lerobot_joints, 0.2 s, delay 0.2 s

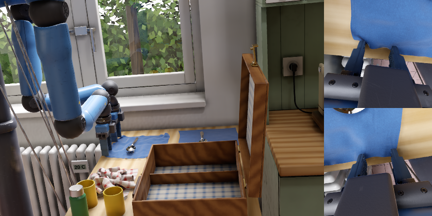R joints -53 -3 99 1 -96 86, 276 56 23, -2 1 -100, -54 -84 0, 48. L joints -7 -11 107 0 -95 -31, 365 182 22, 0 0 -100, -61 -79 0, 48. Torso joints 770. Base. Camera -185 -1514 659, 41 87 -28, 89 -45 -10
{"right_j1.pos": -53.4, "right_j2.pos": -3.4, "right_j3.pos": 99.3, "right_j4.pos": 1.2, "right_j5.pos": -96.0, "right_j6.pos": 86.4, "right_grip.pos": 51, "left_j1.pos": -6.7, "left_j2.pos": -11.0, "left_j3.pos": 106.6, "left_j4.pos": 0.1, "left_j5.pos": -95.5, "left_j6.pos": -30.7, "left_grip.pos": 51, "t1.pos": 770.3, "forward.pos": 0.0, "left.pos": 0.0, "turn_left.pos": 0.0}

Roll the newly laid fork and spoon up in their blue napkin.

{"right_j1.pos": -53.9, "right_j2.pos": -3.5, "right_j3.pos": 98.2, "right_j4.pos": 0.2, "right_j5.pos": -94.8, "right_j6.pos": 86.8, "right_grip.pos": 51, "left_j1.pos": -6.8, "left_j2.pos": -10.5, "left_j3.pos": 105.1, "left_j4.pos": 0.1, "left_j5.pos": -94.5, "left_j6.pos": -35.9, "left_grip.pos": 51, "t1.pos": 770.3, "forward.pos": 0.0, "left.pos": 0.0, "turn_left.pos": 0.0}
